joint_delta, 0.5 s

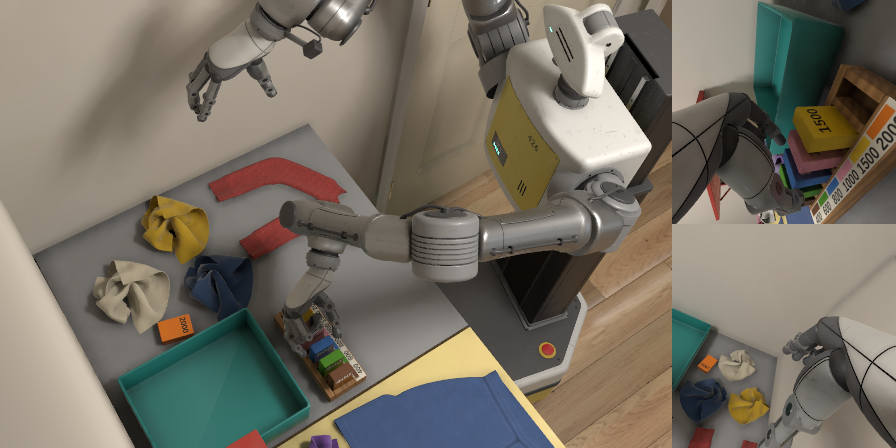R joints 154 40 -132 82 132 -56 48, 678 -81 483, 0 0 -100, 100 0 0, 104, tips 9 -10 133, 25 112 135, 7 113 135, -11 113 131. L joints 112 32 -120 93 -106 89 -102, 618 201 77, -16 70 -69, -97 -24 -1, 39, tips 12 -13 134, 17 -89 135, 6 -47 80, -11 -43 71. Torso joints 580. Base. Camera 873 760 1504, -22 -47 -85, -94 34 6

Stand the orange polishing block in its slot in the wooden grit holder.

R499500500499500500499500 L525527555425526442395517t499512500i500488500m500500500r500500500
